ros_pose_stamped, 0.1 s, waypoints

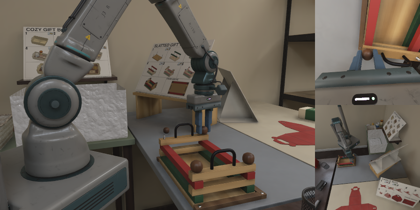R 462 -229 102, 0 0 -100, -85 52 0, 27. Base. Camera -311 -479 350, 86 47 -20, 48 -88 -2
pose: {position: {x: 0.4625, y: -0.2286, z: 0.1023}, orientation: {x: 0.490, y: -0.872, z: 0.000, w: 0.000}}
gripper: {position: 0.0269}
base: {forward: 0.0000, left: 0.0000, turn_left: 0.000}

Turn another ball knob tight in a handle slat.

pose: {position: {x: 0.4620, y: -0.2284, z: 0.1025}, orientation: {x: 0.248, y: -0.969, z: 0.000, w: 0.001}}
gripper: {position: 0.0000}
base: {forward: 0.0000, left: -0.0001, turn_left: -0.001}
